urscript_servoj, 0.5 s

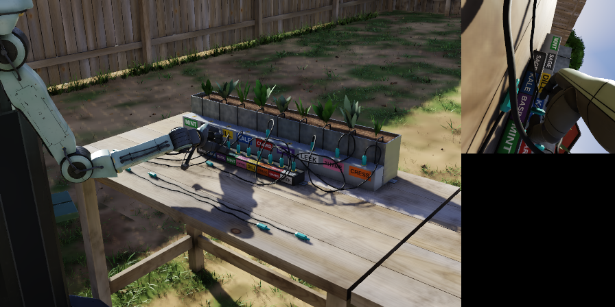R joints -60 15 88 56 -50 -129, 305 656 50, 42 82 -40, -87 48 7, 24, tips 23 26 129, 23 86 130, 8 53 88, -13 48 80. Torso joints 640. Base. Camera 1554 -627 760, -64 67 -38, 73 68 -3
servoj([-1.0438, 0.2574, 1.5426, 0.9769, -0.8813, -2.2514])
rq_move(202)
set_thumb([0.023, 0.026, 0.129])
set_index([0.023, 0.086, 0.130])
set_middle([0.008, 0.053, 0.088])
set_ring([-0.013, 0.048, 0.080])
set_torso([0.640])
set_base([0.000, 0.000, 0.0000])

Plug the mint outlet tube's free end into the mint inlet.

servoj([-1.0463, 0.1404, 1.8512, 0.8675, -1.0538, -1.9155])
rq_move(204)
set_thumb([0.023, 0.027, 0.128])
set_middle([0.007, 0.053, 0.089])
set_base([0.000, 0.000, 0.0002])
